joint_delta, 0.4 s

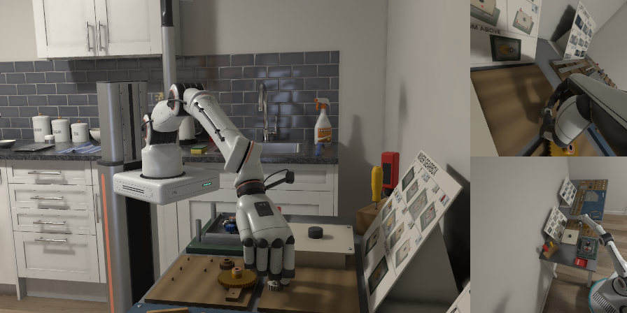R joints 24 64 48 -16 36 1, 856 -341 21, -1 0 -100, 87 -49 -1, 4, tips 24 48 154, 26 83 156, 9 62 99, -14 57 89, -30 56 80. Torso joints 554. Base. Camera 1460 -1108 471, -67 72 -17, 74 68 -2

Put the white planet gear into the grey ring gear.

R500492499499510495496t501506498i501494498m500501494r499502496l500502496 B500500500
